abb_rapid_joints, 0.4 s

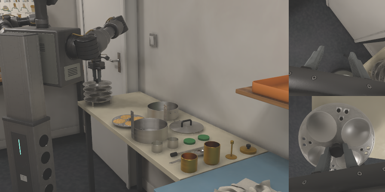R joints 103 -6 -110 84 -70 15 10, 506 24 958, 0 0 -100, -17 -99 0, 29. L joints 111 58 -97 117 -84 -8 -24, 539 394 1078, 42 6 -91, 14 -99 0, 60. Torso joints 752. Base. Camera -1203 -1270 1455, 84 47 -28, 48 -88 -1
T_ROB_R: MoveAbsJ [102.8,-5.6,-110.1,84.1,-70.0,14.9,9.6], vmax, fine, tool0;
T_ROB_R: g_MoveTo 29.1;
T_ROB_L: MoveAbsJ [110.7,58.1,-97.0,116.8,-84.4,-8.3,-23.9], vmax, fine, tool0;
T_ROB_L: g_MoveTo 59.9;
Set_torso [752.4];
Set_base [0.0,0.0,0.0];

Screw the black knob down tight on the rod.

T_ROB_R: MoveAbsJ [102.5,-5.7,-110.2,84.0,-69.9,14.6,61.2], vmax, fine, tool0;
T_ROB_R: g_MoveTo 19.1;
T_ROB_L: MoveAbsJ [110.6,58.1,-97.0,116.7,-84.3,-8.4,-24.1], vmax, fine, tool0;
